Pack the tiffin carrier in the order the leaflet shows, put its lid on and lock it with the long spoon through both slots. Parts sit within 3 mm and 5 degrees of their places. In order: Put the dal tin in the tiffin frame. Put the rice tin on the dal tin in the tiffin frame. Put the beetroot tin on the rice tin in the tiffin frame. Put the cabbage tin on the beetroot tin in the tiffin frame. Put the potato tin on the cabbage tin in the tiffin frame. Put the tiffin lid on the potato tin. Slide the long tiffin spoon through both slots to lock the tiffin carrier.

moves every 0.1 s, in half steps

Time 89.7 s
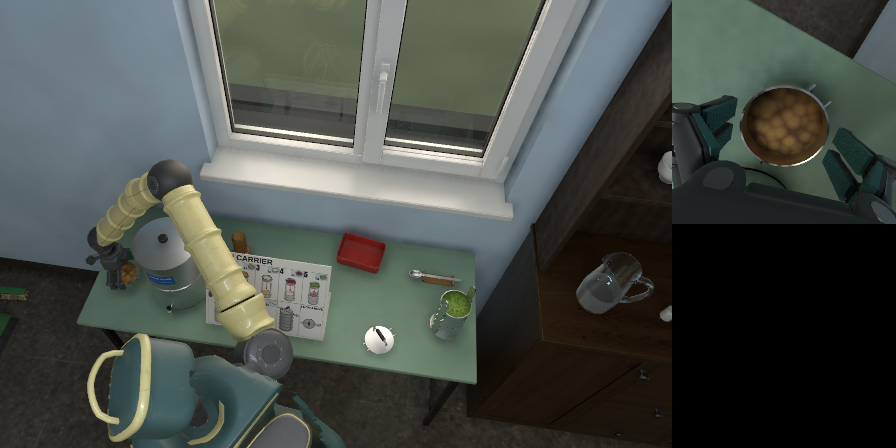C555 R323924485500600499500501600112e399774472

R498532498
R500518498
hold
R500502500
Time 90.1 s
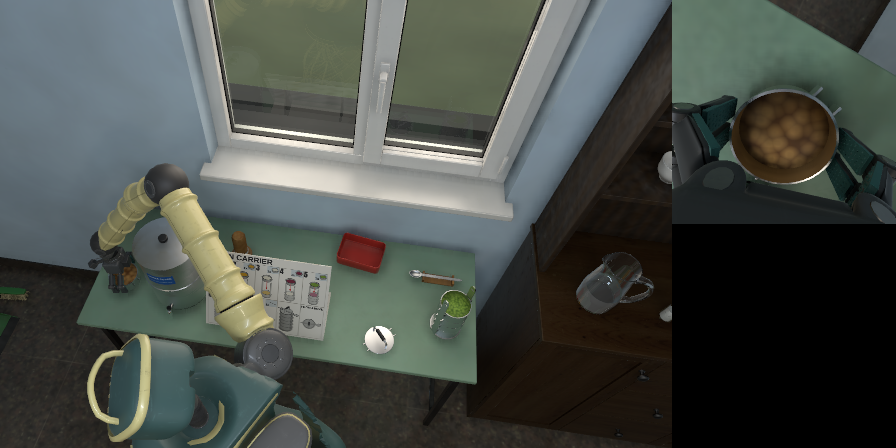C555 R323929485500600499500501600112e397778472

hold
hold
R500498500500500500460
R500498500500500500460
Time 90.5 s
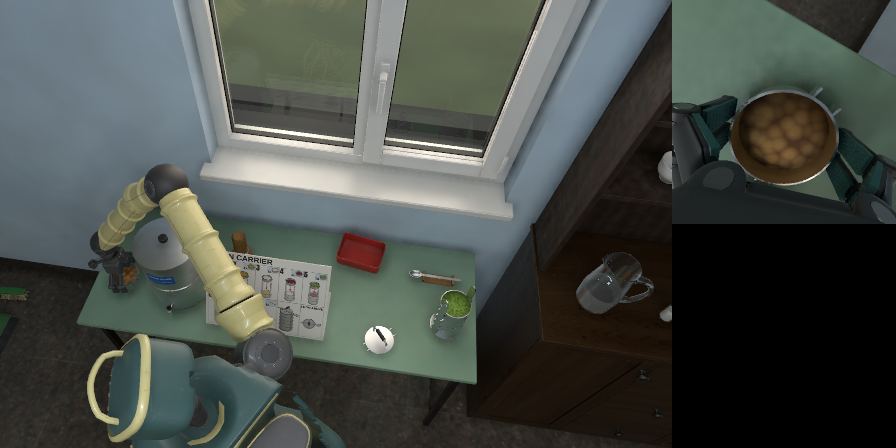C555 R323929485500600499500501600110e397778472

R500500498502500500460
R500500498500500500490
R500496498500500500490
R500484500502500500490
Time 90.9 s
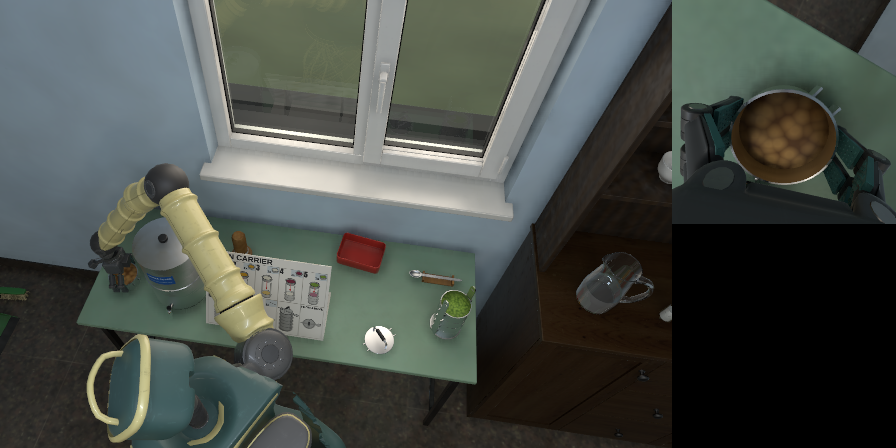C555 R323929484500600499500501600102e397777472

R500462500
R500432500
R500404500500496500500e538442492
R502386498500488500500e548432490
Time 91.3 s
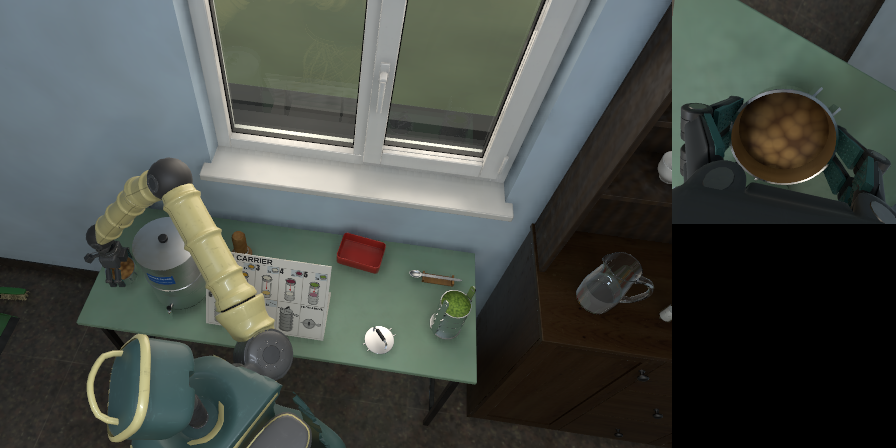C555 R323919485500600501499499600102e402769470

R503378496500480500500e556436493
R503380494500470498500e561446500
R505388495500462498500e560456502
R505396495498458498500e558464504
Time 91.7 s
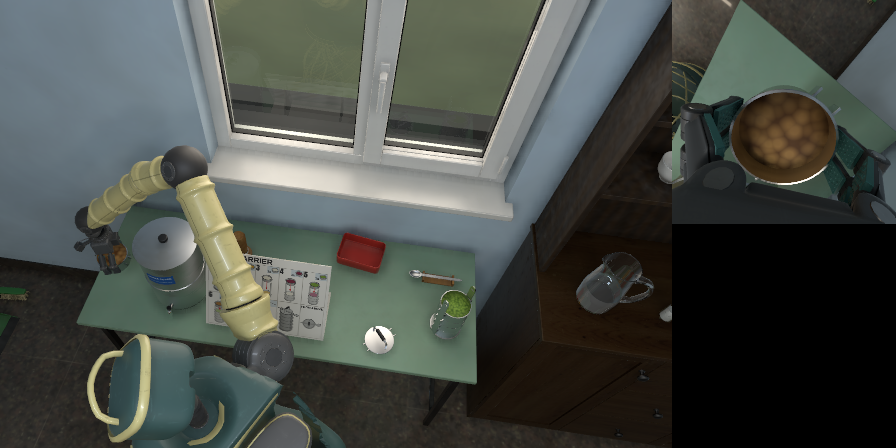C555 R323891484500600501478499597102e414756469

R505400493498454500500e558470506
R508404491500452500500
R508408489500450498500
R510410490500450498500
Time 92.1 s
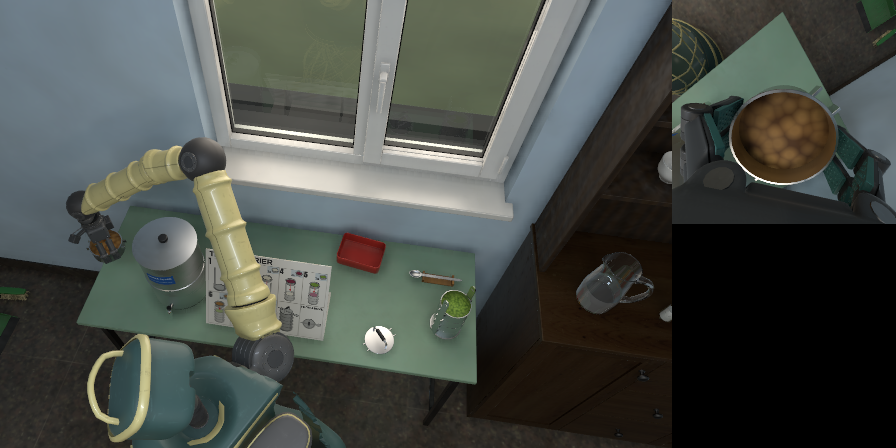C555 R325871482500600501445499583102e427750471

R510412490500450500500
R512412488498450500500e546484504
R513412486498452498500
R513416482500454498500
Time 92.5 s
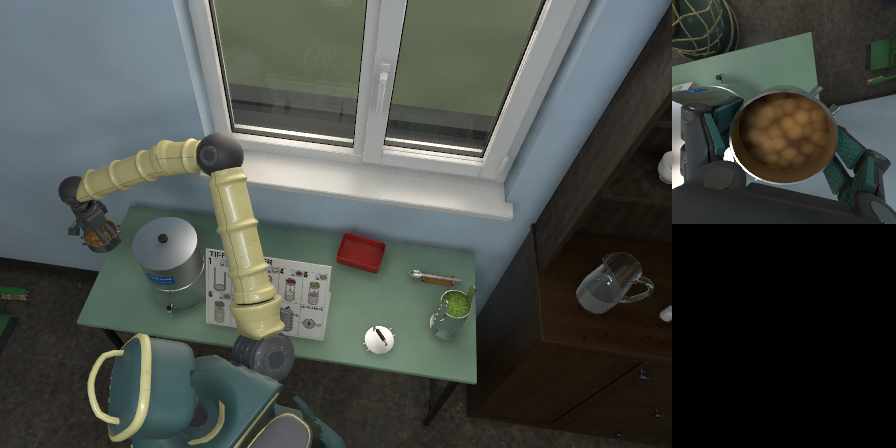C555 R328852480499600500418500558102e438747471

R515426482500460500500
R515440482500468500500
R515456484500476500500
R510476488500486498500
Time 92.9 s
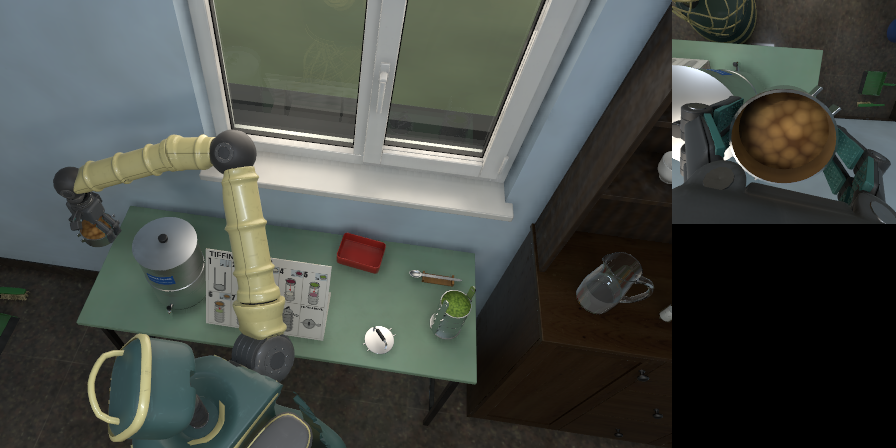C555 R331839476499600500406499535102e446745472

R506488489500492498500
hold
hold
hold
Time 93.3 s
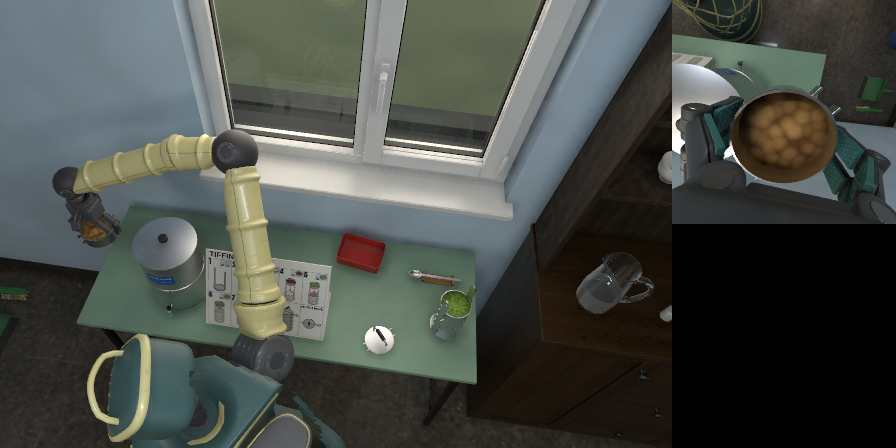C555 R332838475500600500405500532102e446744472

R500498500
B500500495
B500500488
B499500480
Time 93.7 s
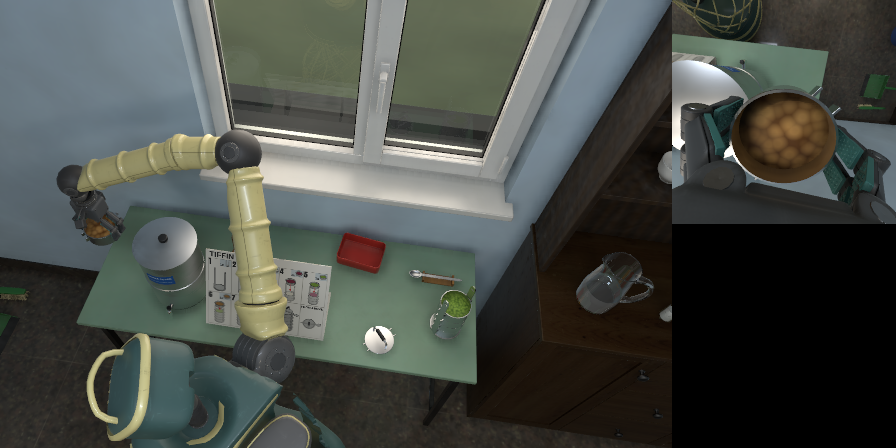C555 R335838478500600501406500534102e449744472

R504496501 B499500473
B499500466
B499500459
B498500453
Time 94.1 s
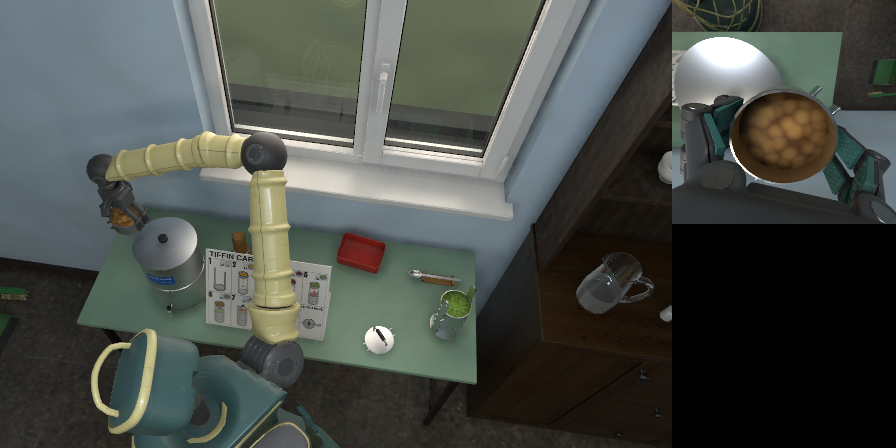C555 R354838489500600500410500544102e465744470

R502498500 B498500447
B498500441
B498500436
B497500431
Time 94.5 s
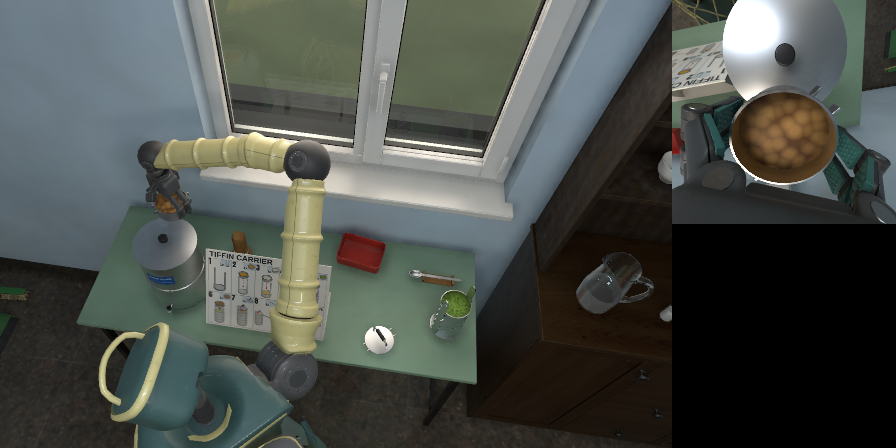C555 R387838502500600500420500560102e492745464

R502498498 B497500427
B497500424
B497500420
B497500418
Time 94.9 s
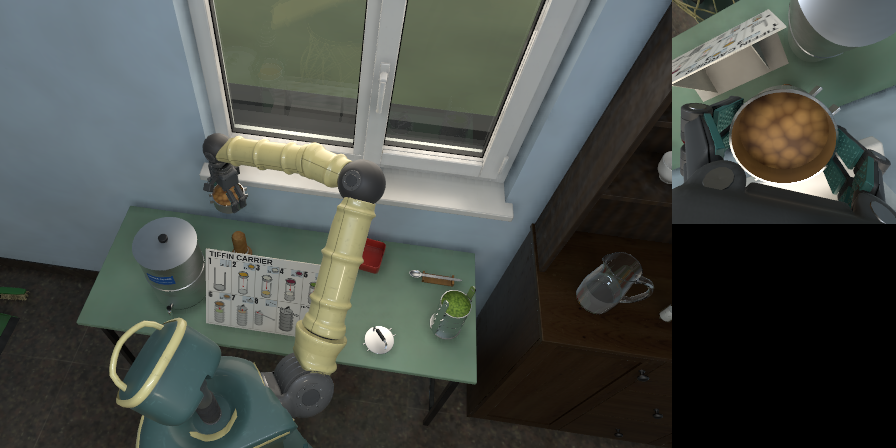C555 R433838509500600500436500577102e525745449

B497500417
R499496498 B497500415
B497500414
B497500415
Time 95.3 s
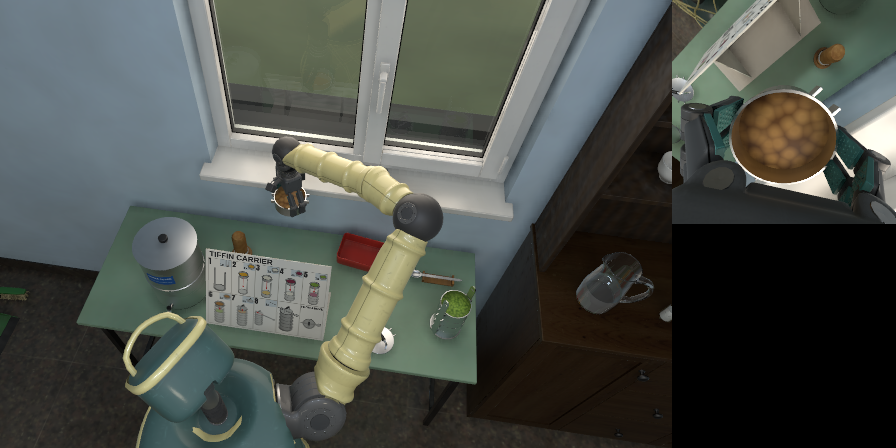C555 R477838507500600500454500589102e556745424

B497500416
B497500418
B497500420
B497500422
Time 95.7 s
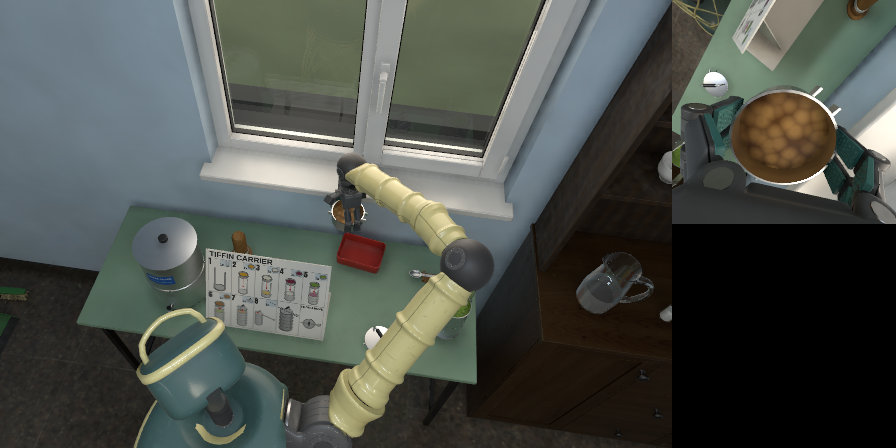C555 R523838493500600500477500597102e580745393

B497500426
B497500430
B497500434
B498500439
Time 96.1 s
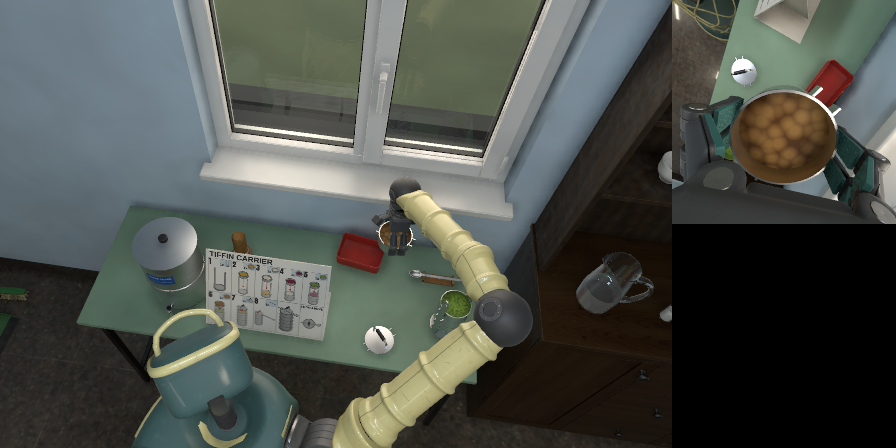C555 R563838469500600500501500600102e594745362

R497498501 B498500445
B498500451
R496498500 B498500457
R496496500 B499500463
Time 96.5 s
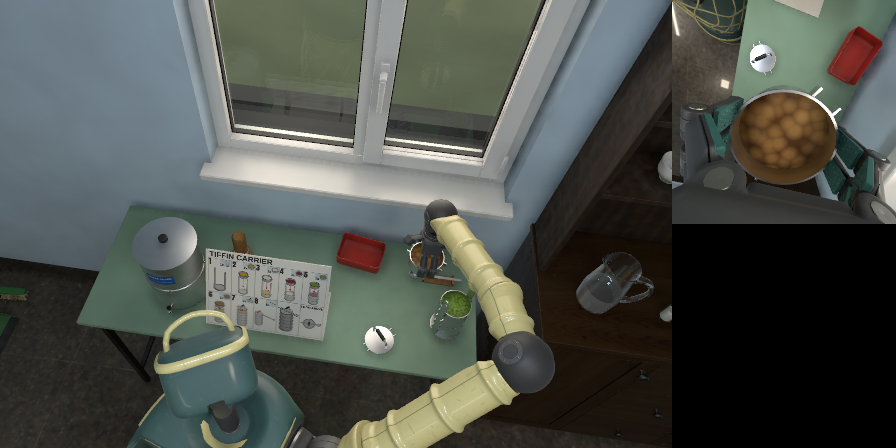C555 R583838450500600500515500599102e600745339

B499500470
B499500478
R497500503 B499500485
B500500492
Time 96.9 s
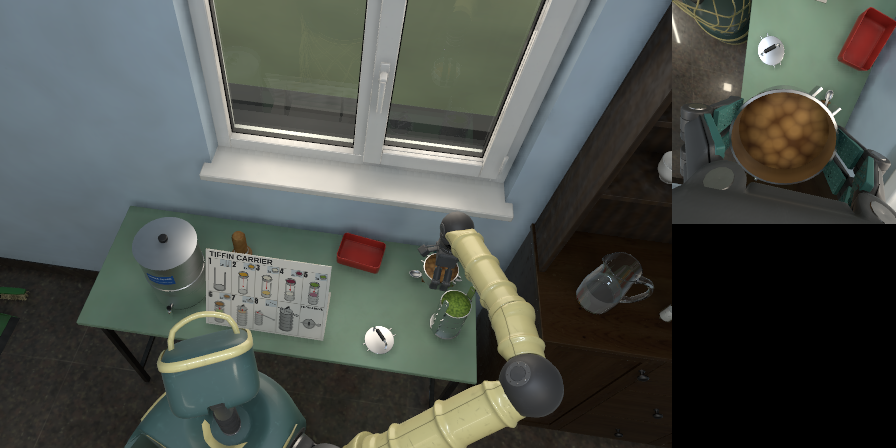C555 R591838442500600500521500598102e601745328

R497498503
hold
hold
hold
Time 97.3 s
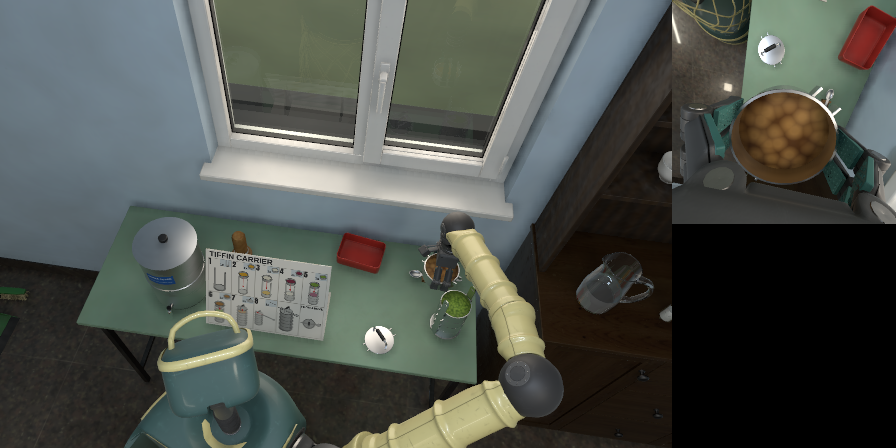C555 R591838442500600500521500598102e601745328

R503498503500494500500
R510502507500486500500
R519508512499474502500
R529516517499464502500
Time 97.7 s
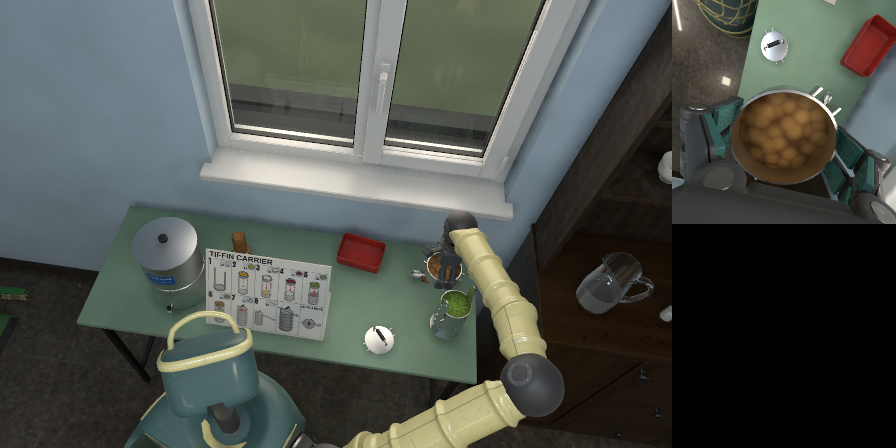C555 R594839444500600500507500600102e603747329

R533526522500452500500
R536534525501444498500
R535542525501442498500
R533544522500442500500e521544521
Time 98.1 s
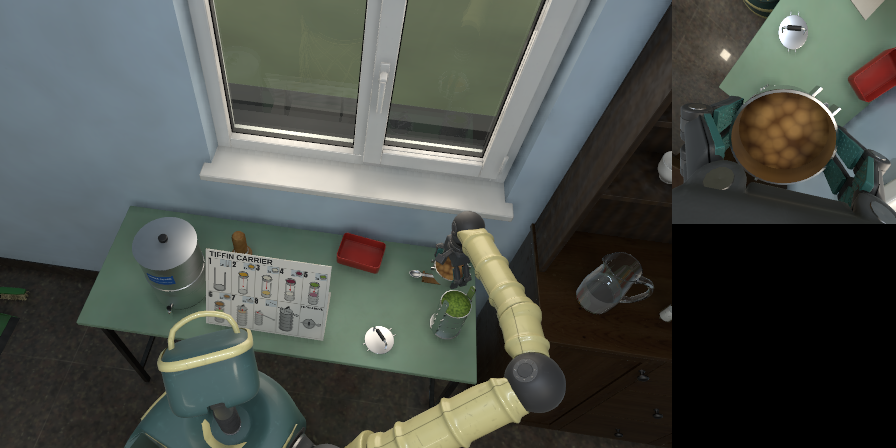C555 R601846448500600499471501596102e609757333

R532546520502442501500e522544519
R528548517502440501500e521542514
R523548513500444500500e519542514
R516546511501450498500e517538513
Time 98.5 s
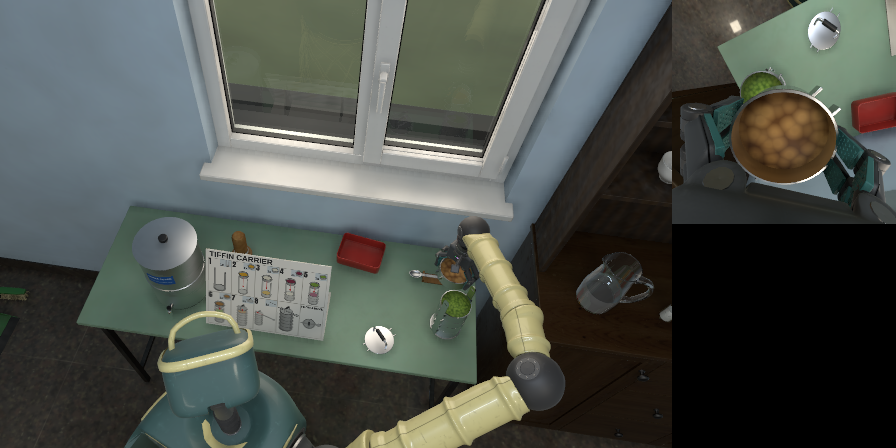C555 R608858452499600499430500571102e613766337

R510538509501458498500e514530510
R507528506502466501500e511524505
R504520501502478501500
R502510499500488500500
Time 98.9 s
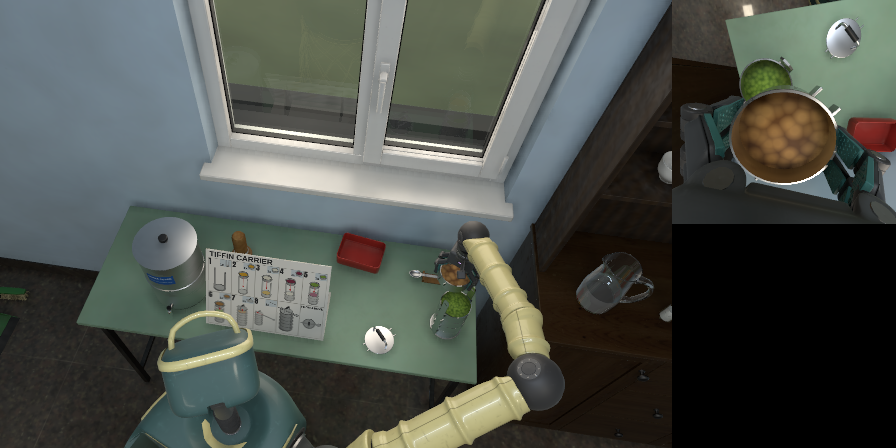C555 R610865453500600500416500554102e615772338

R498504501500494500500
R498500501
hold
hold
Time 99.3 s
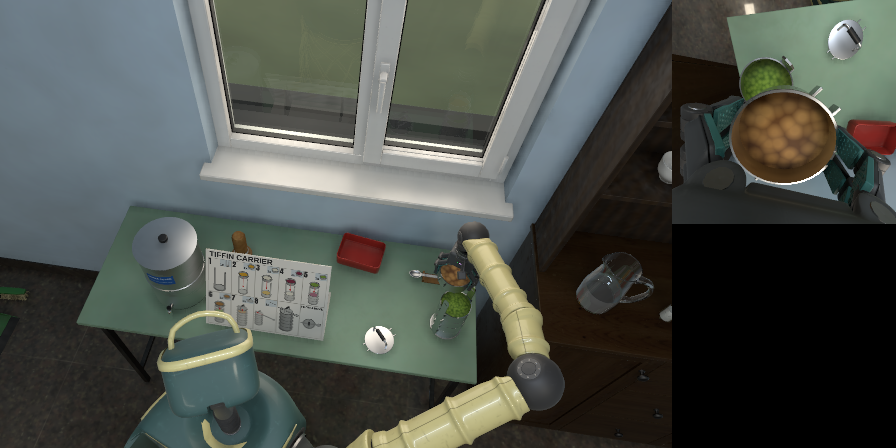C555 R610865453500600500415499553102e616773339

hold
R498500491499504498500
R501506484499508498500
R504516480
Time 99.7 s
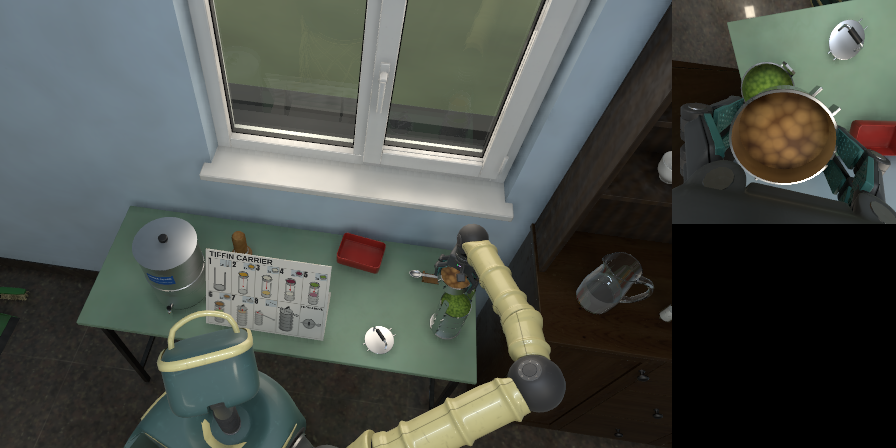C555 R610866451501600500417501556102e616772337

R508524479
R511526476
R512522474
R512510472
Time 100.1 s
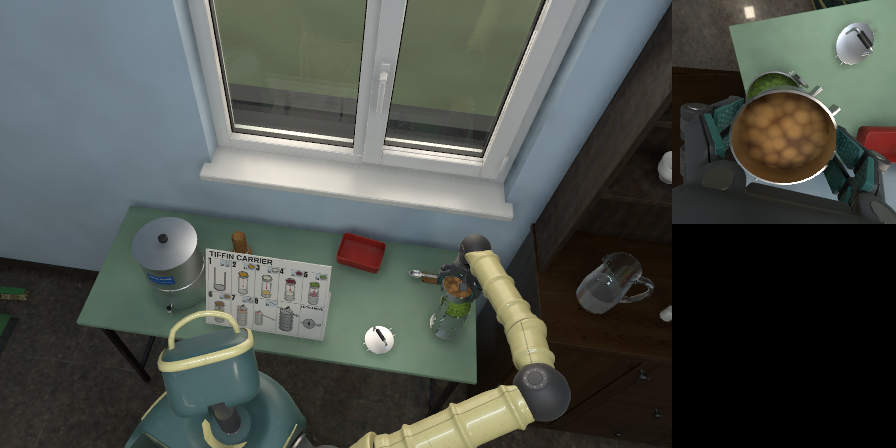C555 R613872446500600500417501556102e618774334

R514504473
R513500477
R509502482
R505510491
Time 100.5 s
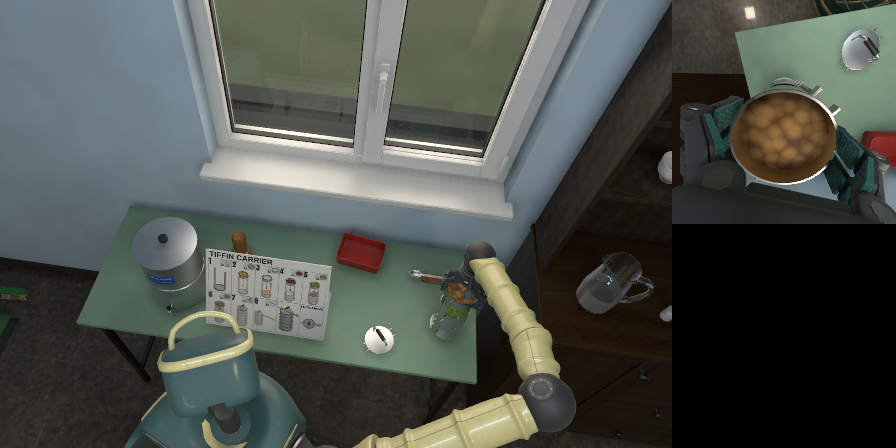C555 R616873441500600500417500556102e620775329

R499518498
R498526499
R498530499
R498534499
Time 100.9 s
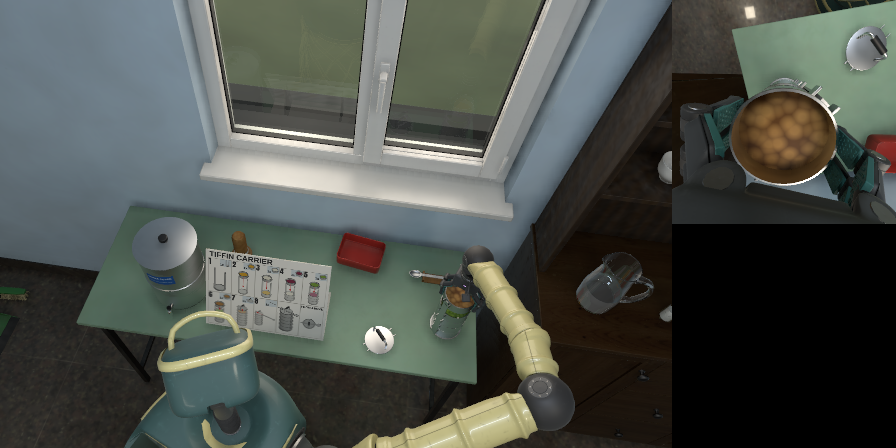C555 R616879441501600500417501555103e621777330

R500536500
R500534500
R499526498
R499518498
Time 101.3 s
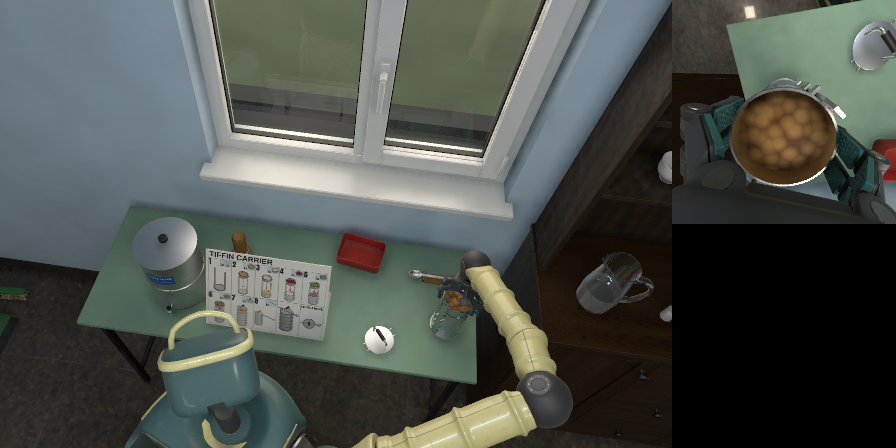C555 R616886441500600500417501555102e621780331

R499510498
hold
R500502500
hold
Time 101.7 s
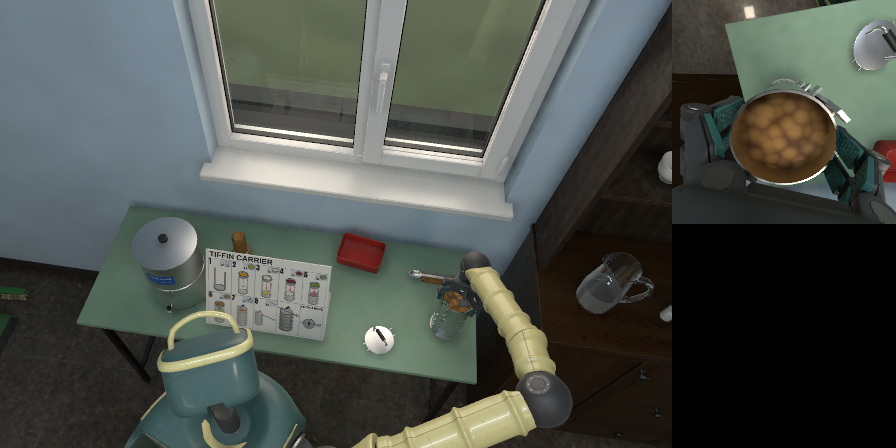C555 R616887441500600500417500555102e622781332

hold
R498502499501500498514
hold
hold
